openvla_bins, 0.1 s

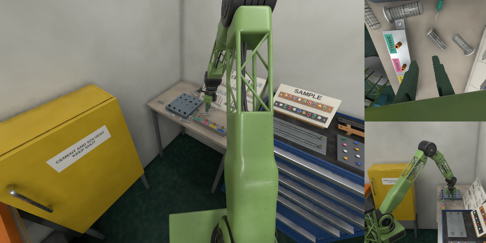R 180 -82 1035, 0 72 69, 44 -62 65, 29. Base. Head -5 44. Camera 741, 0 -72 -69

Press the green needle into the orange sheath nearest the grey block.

120 121 141 128 144 143 71 128 128 128 128 128
